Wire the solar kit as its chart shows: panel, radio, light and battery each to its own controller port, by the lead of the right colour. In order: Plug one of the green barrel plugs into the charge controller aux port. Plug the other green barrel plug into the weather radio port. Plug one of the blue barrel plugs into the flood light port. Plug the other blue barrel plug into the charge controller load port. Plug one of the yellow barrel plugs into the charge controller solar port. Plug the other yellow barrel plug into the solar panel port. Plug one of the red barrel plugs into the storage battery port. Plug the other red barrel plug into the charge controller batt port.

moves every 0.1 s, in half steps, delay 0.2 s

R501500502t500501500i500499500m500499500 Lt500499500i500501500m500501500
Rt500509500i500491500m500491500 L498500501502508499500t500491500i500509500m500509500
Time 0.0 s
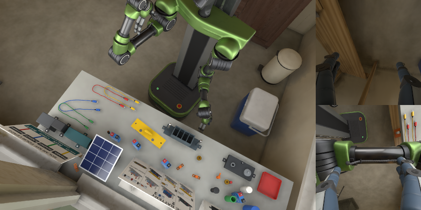C569 R499763472500600500435500424126t500425646i512574647m488574647e462785434 L619912356504588452566533567126t500575645i512426647m488426647e617870456

Rt500512500i500488500m500488500 L493504504505522496500t500488500i500512500m500512500
Rt500511500i500489500m500489500 L487504506512542492500t500489500i500511500m500511500
Rt500510499i500490499m500490499 L484506508516560488500t500489500i500511500m500511500
Rt500511500i500489500m500489500 L482502509521574483500t500489500i500511500m500511500
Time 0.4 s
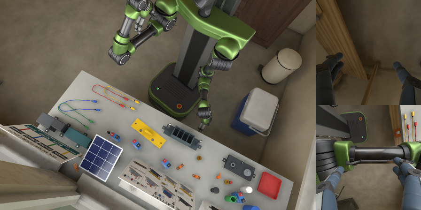C569 R499763472500600500435500424109t500436646i512562647m488562647e462785434 L618913357501589454573530561110t500564646i512438647m488438647e617870456

Rt500511500i500489500m500489500 L482496509521580479500t500489500i500511500m500511500
Rt500512500i500488500m500488500 L480484505522582476500t500489500i500511500m500511500
Rt500511500i500489500m500489500 L480468501522582472500t500489500i500511500m500511500
Rt500511500i500489500m500489500 L477446489517578472500t500489500i500511500m500511500
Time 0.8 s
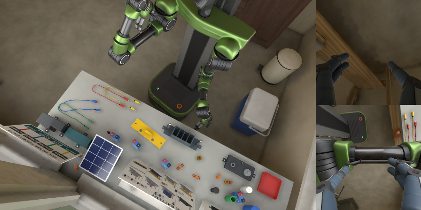C569 R499763472500600500435500424083t500449646i512549647m488549647e462785434 L615912358494594466595516527084t500551646i512450647m488450647e618870456

Rt500511500i500488500m500488500 L472424480511568472500t500489500i500511500m500511500
Rt500512500i500488500m500488500 L470416475503552479500t500489500i500512500m500512500
Rt500512500i500488500m500488500 L469420477497534486500t500488500i500512500m500512500
Rt500505500i500497500m500497500 L476440483495518494500i500508500m500508500
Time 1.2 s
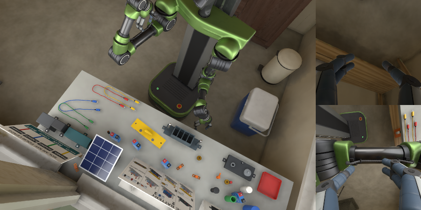C569 R499763472500600500435500424056t500463646i512536647m488536647e462785434 L611902356497597476599500488058t500538646i512463647m488463647e620871450

Rt500508498i500493499m500493499 L485466492t500492498i500506499m500506499
Rt500505500i500495500m500495500 L494486496t500496500i500504500m500504500
Rt500508498i500494499m500494499 Lt500493498i500506499m500506499
Rt500516495i500487497m500487497 Lt500486496i500512497m500512497
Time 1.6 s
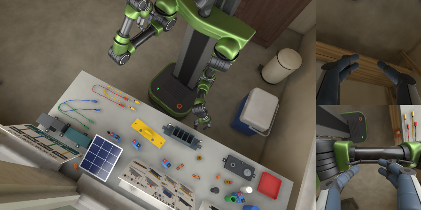C569 R499763472500600500435500424038t500472645i512528646m488528646e462785434 L608895353498597474598496480039t500528645i512472646m488472646e620872447

Rt500504499i500496499m500496499 Lt500497499i500503499m500503499
Rt500496502i500502501m500502501 Lt500504502i500498501m500498501
hold
R504498503t500494502
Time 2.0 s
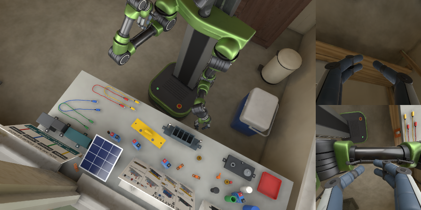C569 R499763472500600500435500424021t500482643i512520645m488520645e462785434 L608895353498597474598497481024t500520643i512479645m488479645e620872447

hold
hold
hold
L500498500
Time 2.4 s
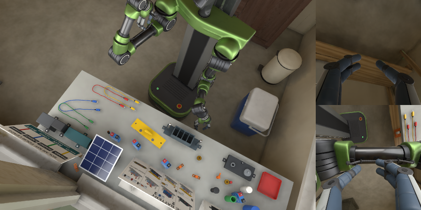C569 R499763472500600500435500424034t500474646i512525647m488525647e462785434 L608895353498596474598497481034t500526646i512475647m488475647e620872447

R501494502 L500492500
R501486502e500488500 L500484500e499486498
R502474504e500476500 L501474502e500474500
R502462504e500464500 L503464501e501460502
R502454504e500456500 L503454501e500452500
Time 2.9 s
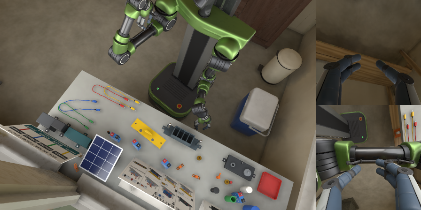C569 R499761472500600500435500424034t500474646i512525647m488525647e462783434 L607892353498596474598497481034t500526646i512475647m488475647e620870446

R501444502e500446500 L501444502e499448498
R503434501e500436500 L501434502e497446495
R503434501e502436499 L501434502e497446495
R503438501e502440499 L501438502e498446496
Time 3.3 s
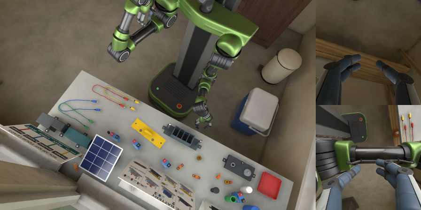C569 R499752473500600500435500424034t500474646i512525647m488525647e462774434 L608884353498596474598497481034t500526646i512475647m488475647e620862446

R501442502e500444500 L501442502e498446496
R501444502e500446500 L500444500e499446498
R501442502e500446500 L500442500e499446498
R501446502e500448500 L500446500e499444498
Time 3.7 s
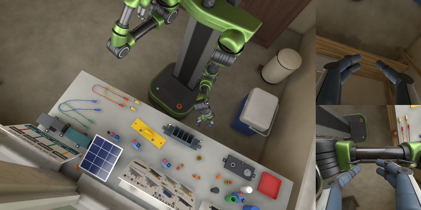C569 R499742473500600500435500424034t500474646i512525647m488525647e462764434 L608874353498596474598497481034t500526646i512475647m488475647e620854446

R501444502e500446500 L501444502e499444498
R501446502e500448500 L503446501e500444500
R502444504e500446500 L503444501e499444498
R504444503e500446500 L501444502e500444500
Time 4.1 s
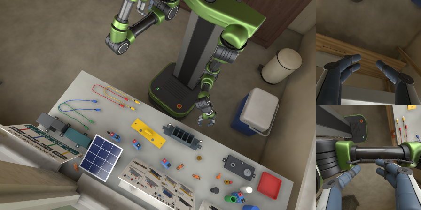C569 R499733472500600500435500424034t500474646i512525647m488525647e462755434 L607865353498597474598497481034t500526646i512475647m488475647e620845446

R504442503e500444500 L501442502e499444498
R503444501e502448499 L501444502e500444500
R501444502e500446500 L501444502e499444498
R501444502e500446500 L501444502e499444498
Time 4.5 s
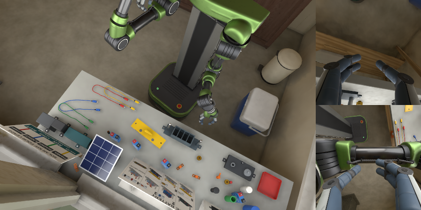C569 R500724473500600500435500424034t500474646i512525647m488525647e462746434 L608856353498596474598497481034t500526646i512475647m488475647e620835446

R501442502e500446500 L500442500e499444498
R501444502e500446500 L500442500e499444498
R501444502e500446500 L503444501e499444498
R503444501e500446500 L503444501e499446498
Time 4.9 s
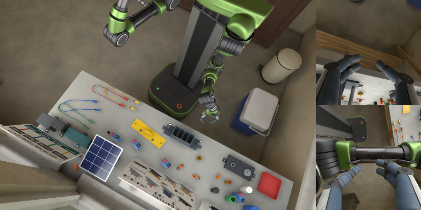C569 R499715473500600500435500424034t500474646i512525647m488525647e462737434 L607847353498596474598497481034t500526646i512475647m488475647e620826446

R504446503e500448500 L501446502e500446500
R504444503e500446500 L501444502e499446498
R502446504e500448500 L501446502e499446498
R501446502e500448500 L501446502e499446498
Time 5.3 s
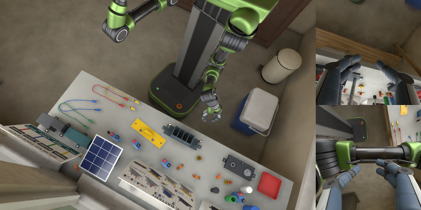C569 R500706473500600500435500424034t500474646i512525647m488525647e462728434 L607838353498596474598497481034t500526646i512475647m488475647e620817446

R501448502e500452500 L501448502e500446500
R501454502e500456500 L501454502e501444502
R501464502e500466500 L501462502e502450504
R503474501 L501474502e501464502
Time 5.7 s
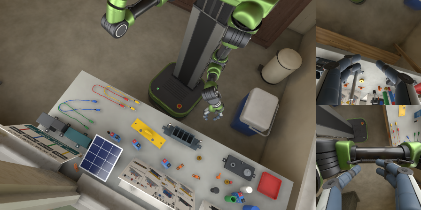C569 R499698472500600500435500424034t500474646i512525647m488525647e462719434 L607829353498596474598497481034t500526646i512475647m488475647e620808446

Le500480500
hold
R502496504
hold
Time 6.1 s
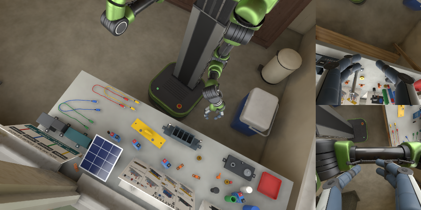C569 R499695472500600500435500424034t500474646i512525647m488525647e462717434 L607826353498597474598497481034t500526646i512475647m488475647e620804447

hold
hold
hold
hold
R504500503502500499500
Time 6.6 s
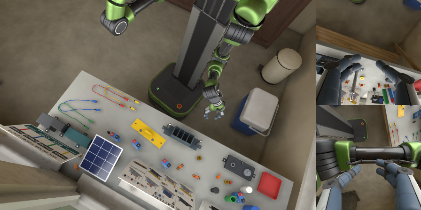C569 R499694473500600500435500424034t500474646i512525647m488525647e462716434 L607826353498596474598497481034t500526646i512475647m488475647e620804447

R504500505505500496500
R508502507507500492500
R509502509509500487500
R511504513514500482500
R514504515515500477500
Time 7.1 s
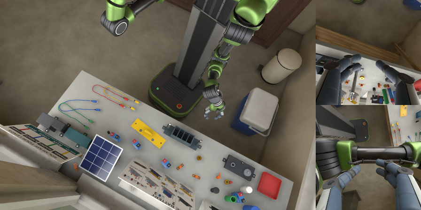C569 R500695473504600504435505424034t500474646i512525647m488525647e462718434 L607826353498596474598497481034t500526646i512475647m488475647e620804447

R516504519520498472500
R519502520523500469500
R521498521526500463500
R523494520528500457500
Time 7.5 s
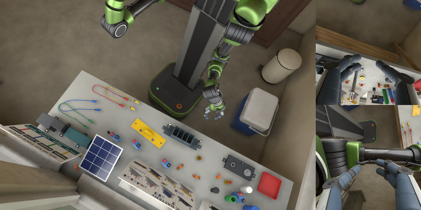C569 R503696476518597514437522425034t500474646i512525647m488525647e461726436 L607826353498596474598497481034t500526646i512475647m488475647e620804447

R523488520531500454500
R520484519533502448500
R520478517533504444500
R515472513534504439500
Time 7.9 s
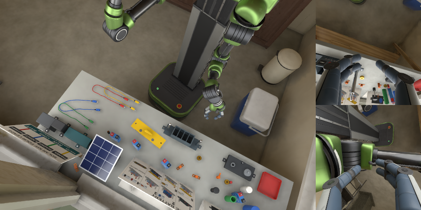C569 R507694479541586529446549432034t500474646i512525647m488525647e462738440 L607826353498596474598497481034t500526646i512475647m488475647e620804447

R511464508537506435500
R503458501539508430500
R494452492540510427500
R483450484540514422500
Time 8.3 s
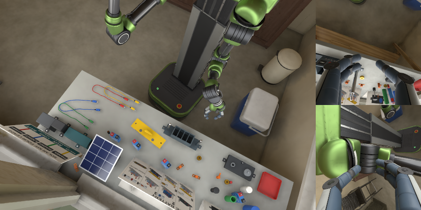C569 R509688481569559543467578446034t500474646i512525647m488525647e464755447 L607826353498596474598497481034t500526646i512475647m488475647e620804447

R470448475541516420500
R456452466544518416500
R440456456544520414500
R423466447546524413500
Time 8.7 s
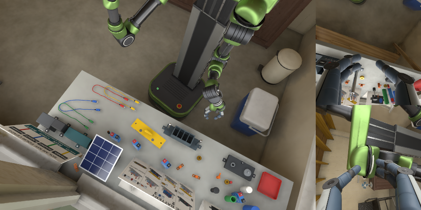C569 R505679477589512544503595468034t500474646i512525647m488525647e471772458 L607826353498597474598497481034t500526646i512475647m488475647e620804447

R405478438547526410500
R390494429549528409500
R376516425551530408500
R366540421554530407500
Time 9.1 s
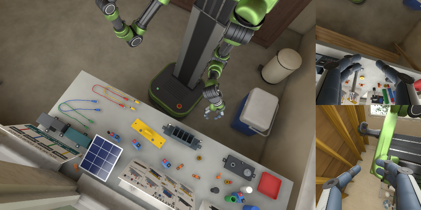C569 R491673467586457528547587489034t500474646i512525647m488525647e484789471 L607826353498596474598497481034t500526646i512475647m488475647e620804447

R358568418559530407500
R357596417561528406500
R362626409565524406500
R380656396569514404500
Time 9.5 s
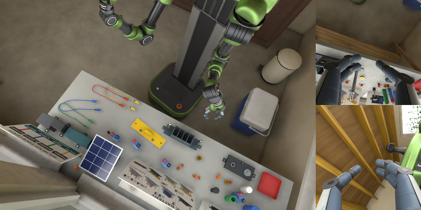C569 R467681453553416494585553501034t500474646i512525647m488525647e503801485 L607826353498596474598497481034t500526646i512475647m488475647e620804447

R411678377572500402500
R454690360574486406500
R498696354574476410500
R531702358575474417500
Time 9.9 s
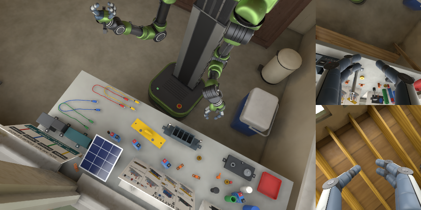C569 R450704436509408462599507508034t500474646i512525647m488525647e520805494 L607826353498596474598497481034t500526646i512475647m488475647e620804447

R551700372581478429500
R554694391591488449500
R540680414601496475500
R517664438611502499500
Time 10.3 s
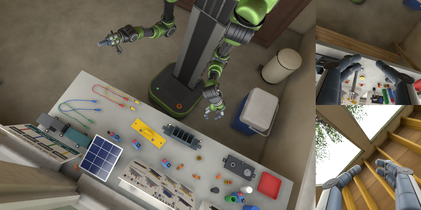C569 R453741410478441422588454509034t500474646i512525647m488525647e537805508 L607826353498596474598497481034t500526646i512475647m488475647e620804447

R491642464614504515500
R476622487612504523500
R469606509606500526500
R467594527603498523500
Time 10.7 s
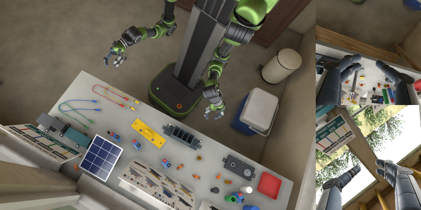C569 R454768402476496403590461480034t500474646i512525647m488525647e535805506 L607826353498596474598497481034t500526646i512475647m488475647e620804447

R470584544596496518500
R475574554591494513500
R482564562587492509500
R487554569580490505500
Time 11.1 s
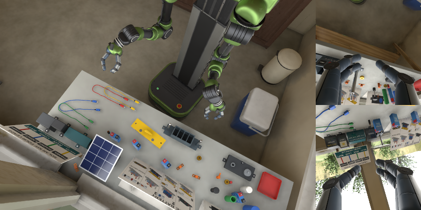C569 R449784407476545414593487467034t500474646i512525647m488525647e528806499 L607826353498596474598497481034t500526646i512475647m488475647e620804447

R492544571573488500500
R497534571567488496500
R503526570562488494500 L503498501
R508518565556488492500
